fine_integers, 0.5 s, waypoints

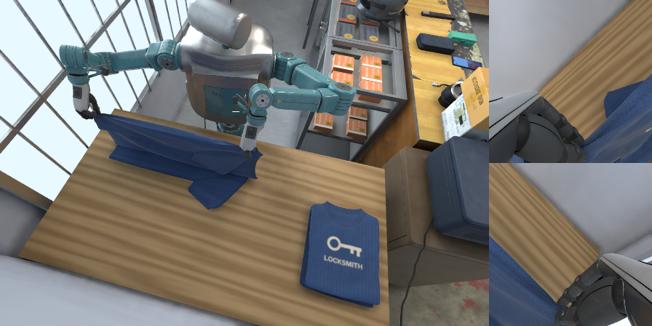R 371 -481 247, -16 2 -99, 98 -15 -16, 0, tips 14 36 126, 22 52 126, 3 50 126. L 465 120 246, -16 2 -99, -98 14 16, 0, tips 14 -36 126, 21 -51 126, 4 -50 126. Base. Camera 970 125 1045, -49 -1 -87, -9 99 4
37096,-48097,24678,-22876,-19686,1621,0,1443,3633,12555,2151,5214,12572,266,5045,12612,46461,12007,24596,19816,-22908,-1818,0,1447,-3596,12550,2135,-5139,12599,446,-4991,12597,0,0,0

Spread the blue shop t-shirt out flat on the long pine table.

35834,-47944,25273,-22789,-19615,1707,0,2061,8035,10156,1817,2532,11074,577,3474,11705,45240,12183,25263,19772,-22853,-1977,0,2036,-8071,10139,1829,-2245,11016,551,-3540,11765,6,4,-1
